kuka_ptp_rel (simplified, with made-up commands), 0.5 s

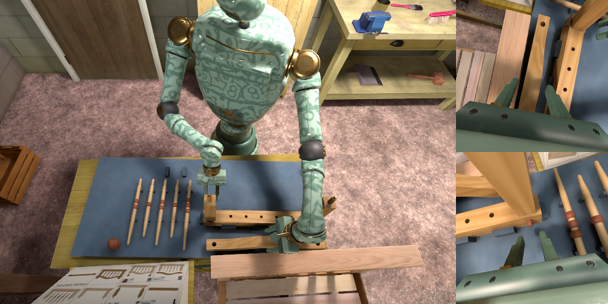R joints 49 3 -67 85 43 -90 74, 521 65 85, 53 20 -82, 35 -94 0, 32. L joints 58 26 -14 52 91 -117 -31, 612 329 144, 15 -40 -90, -93 -37 1, 57. Torso joints 368. Base. Camera 843 216 1064, -48 -15 -86, -35 93 4

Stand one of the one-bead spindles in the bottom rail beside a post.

R: PTP_REL {A1 -0.08, A2 0.07, A3 0.02, A4 0.22, A5 0.03, A6 -0.17, A7 0.09}
L: PTP_REL {A1 -0.37, A2 -0.02, A3 0.06, A4 -0.12, A5 -0.26, A6 0.53, A7 -1.28}
